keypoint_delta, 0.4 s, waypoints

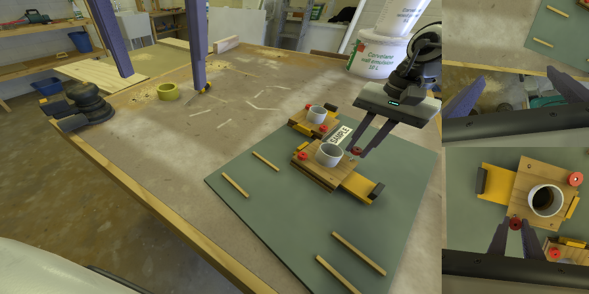R 374 336 341, 0 100 0, -71 0 71, 24. L -98 110 286, 0 100 0, 94 0 -33, 128. Base. Camera 1300, 0 69 72, 100 0 0

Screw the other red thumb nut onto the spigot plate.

R496510495483501517518501483 L500500500 B500500500
